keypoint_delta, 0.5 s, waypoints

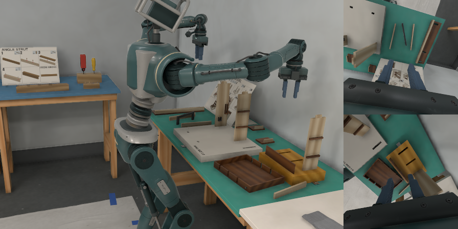R 526 407 1518, 0 100 1, 100 0 -6, 36. L 167 350 2066, 0 100 0, -35 0 94, 36. Base. Camera 744, 1 32 95, 100 -3 0

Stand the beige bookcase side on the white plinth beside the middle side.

R551500430513500533485501466 L500500500500500500500500500 B500500500
